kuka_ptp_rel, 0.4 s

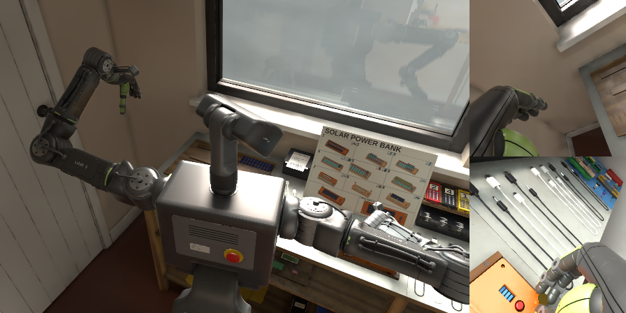R joints 79 108 -112 132 35 -84 126, 218 -530 48, 1 -3 -100, 4 -100 3, 7, tips 14 37 124, 24 60 125, 6 57 124, -10 43 56, -22 42 51. L joints 113 83 -71 102 90 -96 18, 400 445 395, 0 0 -100, -100 0 0, 96, tips 15 12 123, 21 -106 124, 4 -106 125, -13 -107 122, -28 -104 102. Torso joints 389. Base. Camera -556 -154 1006, 77 17 -62, 24 -97 3

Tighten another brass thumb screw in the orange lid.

R: PTP_REL {A1 3.45, A2 -11.92, A3 2.63, A4 -13.55, A5 26.68, A6 -15.93, A7 31.01}
R: GRIP(0.0)
L: PTP_REL {A1 0.02, A2 0.04, A3 0.02, A4 0.05, A5 0.02, A6 -0.02, A7 0.01}
